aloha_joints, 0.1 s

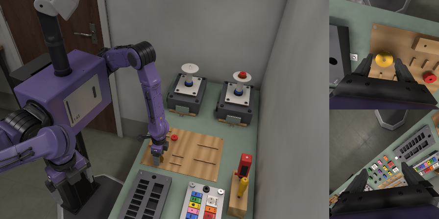R joints 159 79 48 123 64 134 -170, 369 -330 373, 0 0 -100, 29 96 0, 94. L joints 127 -16 11 114 5 -13 32, 400 134 23, 0 0 -100, -21 98 0, 64. Torso joints 781. Base. Camera 814 -606 1092, -35 66 -66, 88 47 1
[2.208, -0.273, 0.189, 1.986, 0.091, -0.222, 0.565, 0.68, 2.779, 1.375, 0.837, 2.143, 1.124, 2.342, -2.969, 1.00, 0.781, 0.000, 0.000, 0.000]

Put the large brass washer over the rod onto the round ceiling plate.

[2.197, -0.276, 0.186, 1.981, 0.090, -0.214, 0.563, 0.68, 2.779, 1.375, 0.836, 2.143, 1.124, 2.342, -2.969, 1.00, 0.781, 0.000, 0.000, 0.000]
